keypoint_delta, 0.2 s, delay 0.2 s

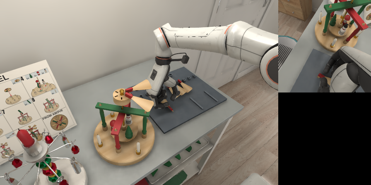R 147 579 555, 54 84 1, -76 49 -43, 3, tips 25 49 154, 26 85 157, 9 61 105, -14 57 94, -30 56 84. Base. Camera 644, 1 68 73, 100 -1 0

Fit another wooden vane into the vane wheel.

R498506494501497505509494508t500500500i500500499m500500500r500500500l500500499 B500500500
